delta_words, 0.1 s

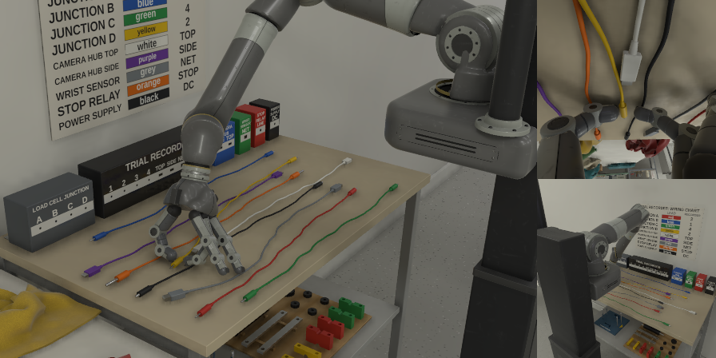R -164 755 1294, -15 90 -40, 87 -8 -49, 22, tips 0 -24 157, 30 126 156, 0 21 160, -30 125 157. Base. Camera 761, 1 40 92, 100 -3 0

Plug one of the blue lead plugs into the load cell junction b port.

R left 8 up 17 away 5 cw 2 open 6t500494504i500497502m500500500r500500500 B500500500
